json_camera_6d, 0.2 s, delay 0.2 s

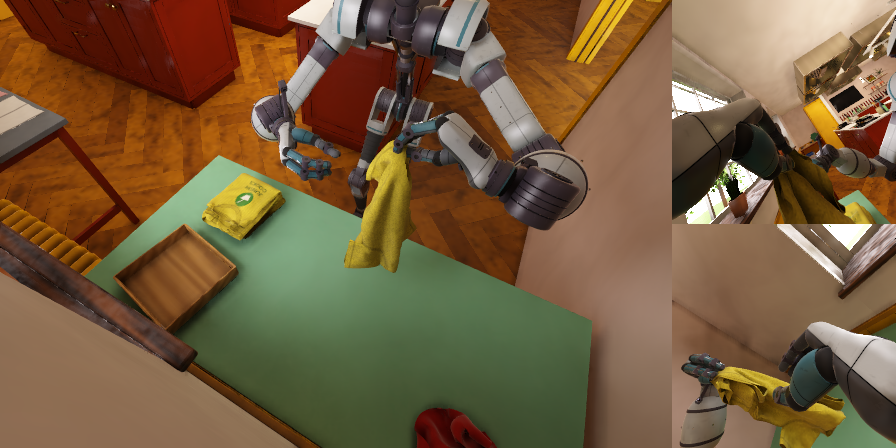R -19 -158 781, 91 36 -19, -40 74 -54, 29, tips 21 33 153, 30 83 154, 6 83 155. L 142 -156 637, -70 -6 72, 45 74 50, 0, tips 23 -43 154, 30 -65 155, 5 -63 155. Base. Camera 974, 2 -58 -82
{"right": {"position": [-0.019, -0.158, 0.781], "rotation": [0.056, -0.568, -0.821, -0.405, 0.739, -0.539], "gripper": 0.029, "thumb": [0.021, 0.033, 0.153], "index": [0.030, 0.083, 0.154], "middle": [0.006, 0.083, 0.155]}, "left": {"position": [0.142, -0.156, 0.637], "rotation": [0.562, -0.666, 0.490, 0.448, 0.743, 0.497], "gripper": 0.000, "thumb": [0.023, -0.043, 0.154], "index": [0.030, -0.065, 0.155], "middle": [0.005, -0.063, 0.155]}, "base": [0.000, 0.000, 0.000]}

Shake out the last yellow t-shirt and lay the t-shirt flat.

{"right": {"position": [0.004, -0.148, 0.774], "rotation": [0.045, -0.577, -0.815, -0.408, 0.734, -0.542], "gripper": 0.037, "thumb": [0.021, 0.029, 0.154], "index": [0.030, 0.086, 0.154], "middle": [0.006, 0.086, 0.155]}, "left": {"position": [0.142, -0.156, 0.637], "rotation": [0.562, -0.666, 0.491, 0.447, 0.744, 0.497], "gripper": 0.000, "thumb": [0.024, -0.065, 0.146], "index": [0.029, -0.050, 0.149], "middle": [0.007, -0.056, 0.151]}, "base": [0.000, 0.000, 0.000]}
